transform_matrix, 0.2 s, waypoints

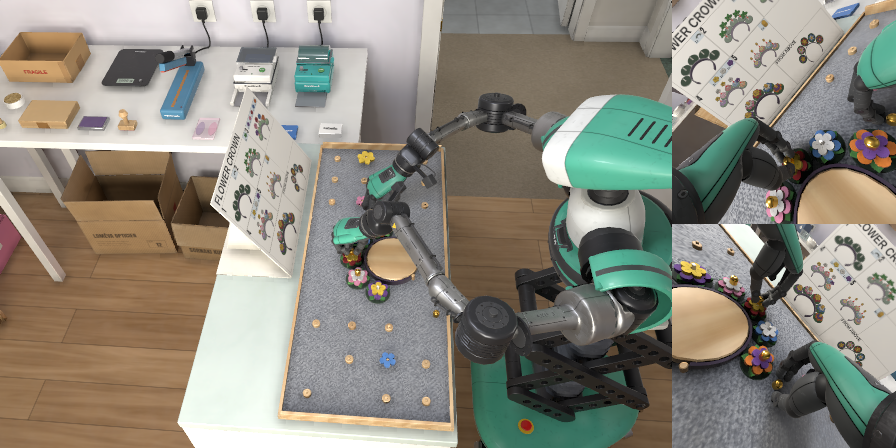R 543 -147 27, 0 1 -100, 94 35 0, 21, tips 15 28 125, 23 65 125, 6 65 125, -10 40 66, -22 39 60. L 612 0 50, 0 0 -100, -95 32 0, 6, tips 15 -35 124, 24 -55 126, 6 -56 125, -10 -43 56, -22 -42 51. Base. Camera 515 883 1190, 10 -64 -76, -99 -9 -5
right matrix: -0.352 0.936 -0.001 0.543 0.936 0.352 0.008 -0.147 0.008 0.002 -1.000 0.027; gripper: 0.021; thumb: 0.015 0.028 0.125; index: 0.023 0.065 0.125; middle: 0.006 0.065 0.125; ring: -0.010 0.040 0.066; little: -0.022 0.039 0.060
left matrix: -0.324 -0.946 -0.004 0.612 -0.946 0.324 0.002 0.000 0.000 0.004 -1.000 0.050; gripper: 0.006; thumb: 0.015 -0.035 0.124; index: 0.024 -0.055 0.126; middle: 0.006 -0.056 0.125; ring: -0.010 -0.043 0.056; little: -0.022 -0.042 0.051
base: 0.000 0.000 0.000

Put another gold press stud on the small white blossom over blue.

right matrix: -0.359 0.933 0.003 0.543 0.933 0.359 0.004 -0.147 0.003 0.004 -1.000 0.023; little: -0.021 0.039 0.059
left matrix: -0.324 -0.946 0.002 0.613 -0.946 0.324 -0.002 0.000 0.001 -0.003 -1.000 0.049; gripper: 0.000; thumb: 0.017 -0.050 0.119; index: 0.022 -0.047 0.123; middle: 0.006 -0.051 0.122; ring: -0.010 -0.042 0.056; little: -0.021 -0.042 0.051
base: 0.000 0.000 -0.001
